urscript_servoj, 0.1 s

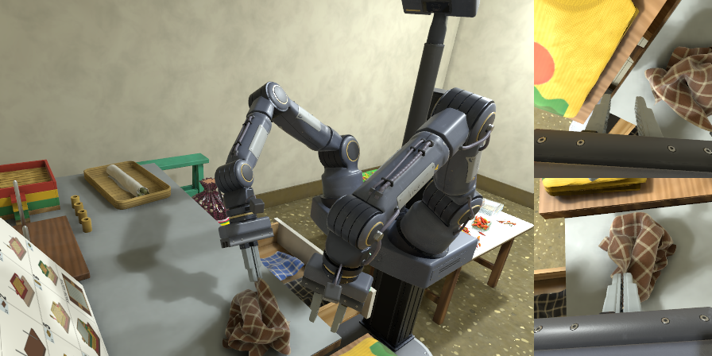R joints -5 58 23 70 -9 46 -66, 586 69 871, 7 56 -82, 100 -7 4, 2. L joints -6 40 -17 76 -3 63 22, 557 255 883, 0 -11 -99, 46 -88 10, 32. Torso joints 444. Base. Camera 997 604 1390, -57 -72 -39, -80 59 7
servoj([-0.0856, 1.0060, 0.3954, 1.2274, -0.1586, 0.8083, -1.1453]) # right
rq_move(251) # right
servoj([-0.1048, 0.6943, -0.2907, 1.3312, -0.0558, 1.1018, 0.3876]) # left
rq_move(181) # left
set_torso([0.444])
set_base([0.000, 0.000, 0.0000])

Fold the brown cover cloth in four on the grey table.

servoj([-0.0624, 1.0090, 0.4139, 1.2141, -0.1477, 0.8266, -1.1741]) # right
servoj([-0.1710, 0.7353, -0.3112, 1.3685, -0.0647, 1.0288, 0.5041]) # left
